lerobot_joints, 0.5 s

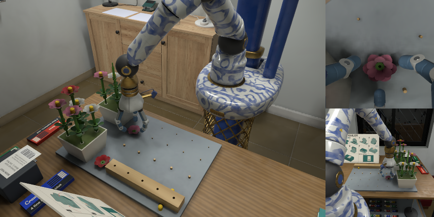R joints 3 42 -32 109 34 40 -85, 450 -208 832, -1 0 -100, 87 49 0, 60, tips 0 -38 147, 33 19 147, -33 19 147. Torso joints 522. Base. Camera 968 263 1426, -67 -44 -60, -54 84 -1
{"j1.pos": 2.8, "j2.pos": 41.5, "j3.pos": -32.3, "j4.pos": 108.8, "j5.pos": 33.5, "j6.pos": 39.7, "j7.pos": -84.9, "grip.pos": 43, "thumb_x.pos": 0.0, "thumb_y.pos": -38.2, "thumb_z.pos": 146.7, "index_x.pos": 33.4, "index_y.pos": 19.2, "index_z.pos": 147.1, "middle_x.pos": -32.9, "middle_y.pos": 18.9, "middle_z.pos": 146.9, "t1.pos": 521.8, "forward.pos": 0.0, "left.pos": 0.0, "turn_left.pos": 0.0}

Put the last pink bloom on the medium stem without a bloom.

{"j1.pos": 4.2, "j2.pos": 43.5, "j3.pos": -30.5, "j4.pos": 108.6, "j5.pos": 34.6, "j6.pos": 37.8, "j7.pos": -86.2, "grip.pos": 21, "thumb_x.pos": 0.0, "thumb_y.pos": -28.6, "thumb_z.pos": 146.7, "index_x.pos": 24.2, "index_y.pos": 13.7, "index_z.pos": 147.1, "middle_x.pos": -23.6, "middle_y.pos": 13.4, "middle_z.pos": 146.9, "t1.pos": 521.9, "forward.pos": 0.0, "left.pos": 0.0, "turn_left.pos": 0.0}
